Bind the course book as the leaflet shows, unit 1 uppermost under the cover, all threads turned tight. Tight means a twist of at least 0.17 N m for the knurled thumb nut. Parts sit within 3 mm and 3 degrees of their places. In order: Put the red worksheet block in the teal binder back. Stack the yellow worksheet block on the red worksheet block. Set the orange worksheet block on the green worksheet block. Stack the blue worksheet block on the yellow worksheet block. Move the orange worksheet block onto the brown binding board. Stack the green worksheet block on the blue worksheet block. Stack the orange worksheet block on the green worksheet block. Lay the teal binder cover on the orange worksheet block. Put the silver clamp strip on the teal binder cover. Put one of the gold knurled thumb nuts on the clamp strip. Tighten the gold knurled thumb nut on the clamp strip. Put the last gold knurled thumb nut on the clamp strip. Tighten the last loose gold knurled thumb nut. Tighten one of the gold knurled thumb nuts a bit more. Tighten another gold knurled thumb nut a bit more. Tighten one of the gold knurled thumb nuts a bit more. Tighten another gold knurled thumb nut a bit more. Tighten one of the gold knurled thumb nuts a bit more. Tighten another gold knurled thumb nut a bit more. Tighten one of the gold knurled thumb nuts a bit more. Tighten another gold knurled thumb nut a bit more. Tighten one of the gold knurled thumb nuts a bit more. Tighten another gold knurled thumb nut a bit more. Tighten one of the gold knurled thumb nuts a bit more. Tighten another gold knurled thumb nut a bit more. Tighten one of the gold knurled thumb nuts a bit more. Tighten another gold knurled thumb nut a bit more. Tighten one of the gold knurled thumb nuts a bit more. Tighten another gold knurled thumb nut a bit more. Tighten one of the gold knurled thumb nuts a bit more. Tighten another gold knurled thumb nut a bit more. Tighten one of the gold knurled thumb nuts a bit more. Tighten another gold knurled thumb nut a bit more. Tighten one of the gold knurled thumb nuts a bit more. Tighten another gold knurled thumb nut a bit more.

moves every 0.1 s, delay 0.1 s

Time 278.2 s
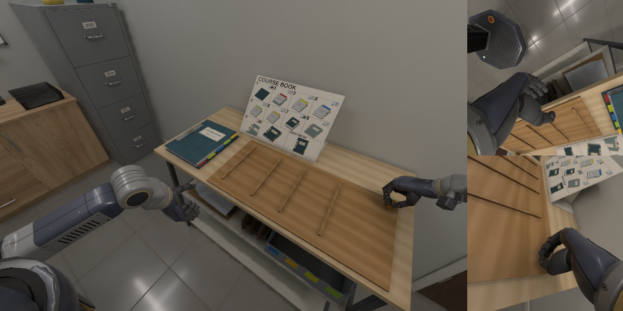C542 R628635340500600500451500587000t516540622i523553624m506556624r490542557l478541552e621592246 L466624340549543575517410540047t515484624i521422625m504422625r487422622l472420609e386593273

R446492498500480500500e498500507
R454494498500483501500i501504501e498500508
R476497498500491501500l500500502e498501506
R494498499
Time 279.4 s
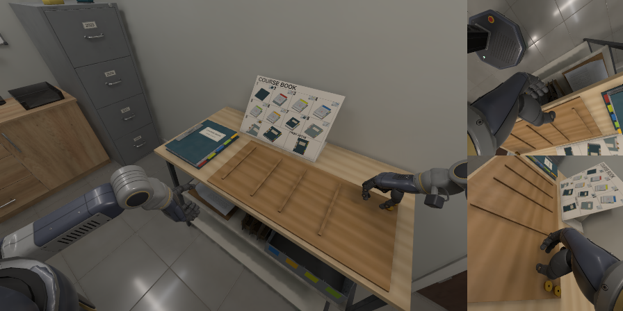C542 R624634341500600500448500586033t515523625i524571625m506571625r490540566l479539560e621592247 L466624340549543575517410540047t515484624i521422625m504422625r487422622l472420609e386593273

R535508502501512500500e501496504
R521507501501506499500
R510504500
R503502500
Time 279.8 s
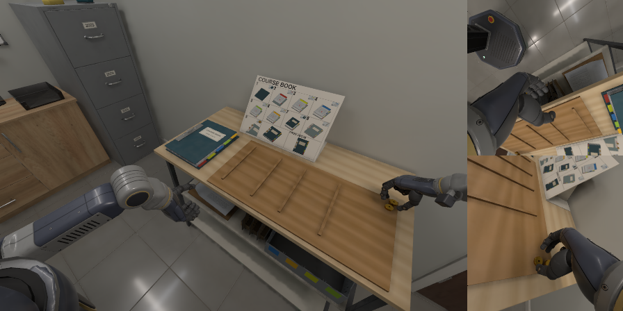C542 R637637342500600500462500592034t515522625i524571625m506571625r490540566l479539560e621591248 L466624340549543575517410540047t515484624i521422625m504422625r487422622l472420609e386593273

hold
R499499499
hold
R499502499
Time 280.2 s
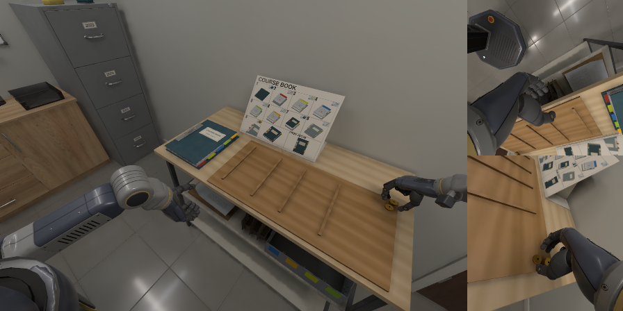C542 R638637342500600500462500592034t515522625i524571625m506571625r490540566l479539560e621591248 L466624340549543575517410540047t515484624i521422625m504422625r487422622l472420609e386593273

R500506499
R500509499
R499511499
R499510500
